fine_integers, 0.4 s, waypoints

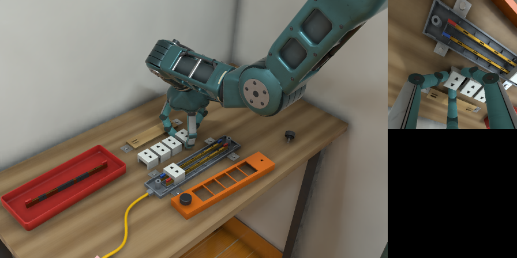R 481 -39 24, 0 0 -100, -3 100 0, 33, tips 0 -17 149, 25 15 153, -24 14 153. Base. Camera -174 577 733, 57 -56 -61, -67 -74 5
48052,-3945,2409,507,-31382,-30,3320,0,-1719,14927,2532,1462,15297,-2448,1413,15282,0,0,0

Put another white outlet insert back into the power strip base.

48083,-3948,2999,508,-31384,-31,1846,0,-1328,14754,527,317,14419,-448,313,14382,9,0,0
